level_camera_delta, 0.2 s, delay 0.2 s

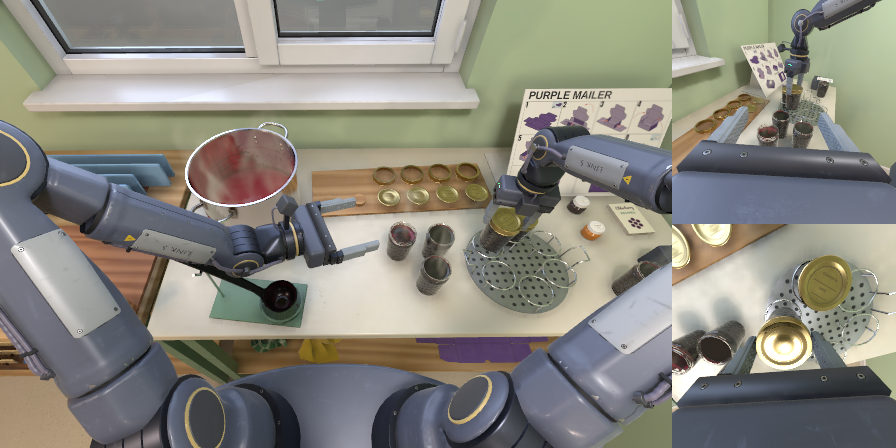R 393 608 440, 0 100 0, 97 0 -23, 73. L 46 502 357, 92 15 36, 36 0 -93, 97. Base. Head 0 54. Camera 756, 0 82 58, 100 0 0

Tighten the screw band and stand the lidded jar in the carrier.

R500543501500500500491 L500500500500500500500 E501500
